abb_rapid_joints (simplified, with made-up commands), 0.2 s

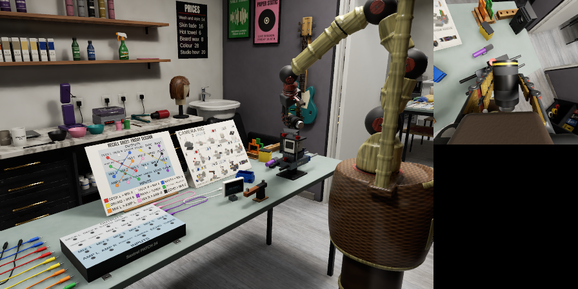R joints -4 -15 35 111 -45 50 60, 471 -118 313, 15 -53 -83, -47 -78 42, 56. Torso joints 244. Base. Camera -240 1340 629, 61 -74 -27, -77 -64 -1
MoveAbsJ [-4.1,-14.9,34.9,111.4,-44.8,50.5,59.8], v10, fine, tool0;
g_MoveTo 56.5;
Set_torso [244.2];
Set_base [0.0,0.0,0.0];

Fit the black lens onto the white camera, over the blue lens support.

MoveAbsJ [4.6,-14.4,34.4,109.9,-41.4,47.3,60.6], v300, fine, tool0;
g_MoveTo 46.0;
Set_base [-0.1,0.0,0.0];
